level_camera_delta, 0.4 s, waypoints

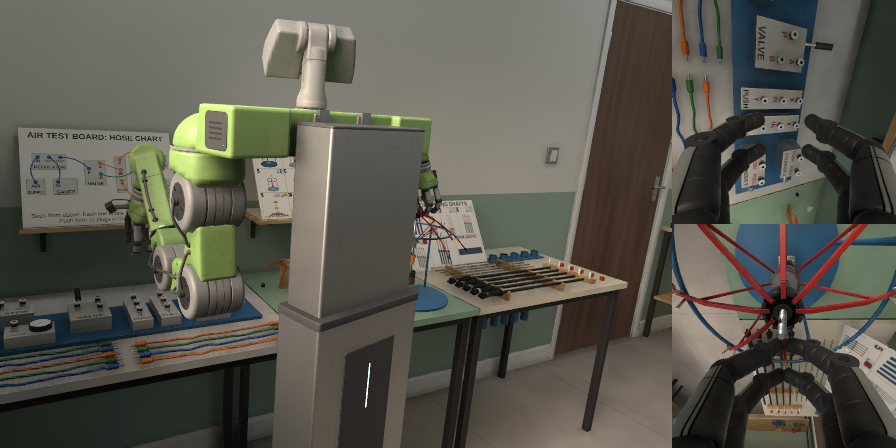R 347 331 1775, 28 95 12, -50 4 87, 0, tips 18 -6 146, 18 8 146, -18 4 145, -18 -6 145. L -498 394 1342, -21 93 31, -53 -37 76, 40, tips 18 28 147, 18 -28 146, -18 -28 147, -18 28 146. Base. Camera 639, 2 22 98, 100 -7 0

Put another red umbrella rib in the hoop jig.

R501502501t500514492i500479489m500480488r500520489 L500500500500500500500t500500500i500500500m500500500r500500500 B500500500
